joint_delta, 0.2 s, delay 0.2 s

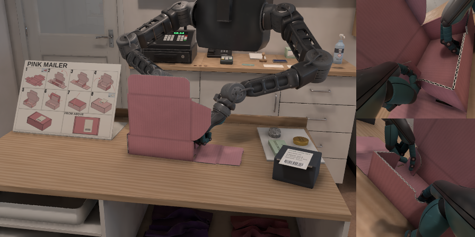R joints 63 30 -88 89 42 -49 45, 578 -33 17, -1 0 -100, 88 48 0, 40, tips 15 20 124, 21 74 125, 4 74 125, -12 75 122. L joints 54 40 -74 87 48 -42 24, 619 136 20, 6 -4 -100, -87 49 -7, 0, tips 33 -78 94, 29 -110 122, 6 -40 64, -10 -38 59. Torso joints 417. Base. Camera 1666 606 547, -83 -45 -34, -47 88 0

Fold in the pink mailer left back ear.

R495496493489507495495503t500500500i499503501m500503501r500501500 L518614472522740565217500t500500500i500499500m500500500r500500500 B500500500
